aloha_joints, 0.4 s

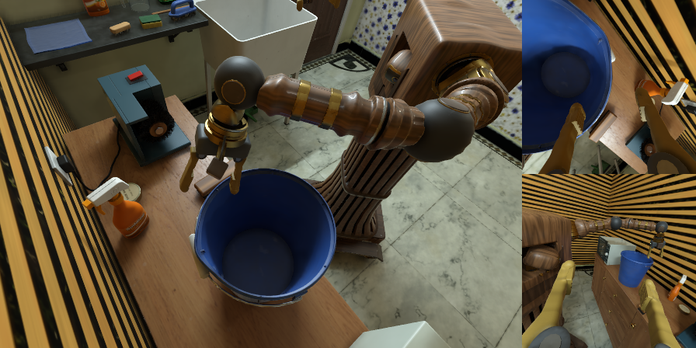R joints 143 20 10 101 -125 88 -129, 408 -88 419, -33 94 -7, 94 32 -8, 100. L joints 118 52 64 61 91 83 115, 582 532 316, 21 24 -95, 91 30 28, 80. Torso joints 431. Camera 482 793 745, 1 -58 -82, -99 -14 8
[2.057, 0.916, 1.113, 1.059, 1.584, 1.454, 2.003, 0.80, 2.496, 0.352, 0.183, 1.766, -2.176, 1.529, -2.251, 1.00, 0.431]

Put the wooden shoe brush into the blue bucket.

[2.026, 0.783, 1.100, 1.186, 1.556, 1.426, 1.913, 0.80, 2.497, 0.352, 0.183, 1.767, -2.176, 1.528, -2.251, 1.00, 0.431]
